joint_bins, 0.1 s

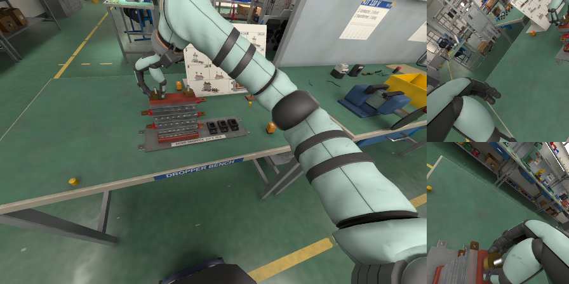R joints 100 37 -42 81 109 -99 36, 609 8 174, 0 0 -100, 55 83 0, 20, tips 9 20 104, 19 50 105, 6 54 105. L joints 143 107 -83 103 142 -108 53, 468 372 321, 0 0 -100, -98 21 0, 72, tips 12 3 105, 21 -82 105, 5 -82 105. Torso joints 119. Base. Camera 234 -25 396, 60 -26 -76, -29 -95 9

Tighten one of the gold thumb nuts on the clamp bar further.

130 129 124 131 124 127 142 15 128 128 128 128 128 128 128 128 128 128 128 128 128 128 128 128 229 128 128 128 128 128 128 128 128 128 128 128 128 128
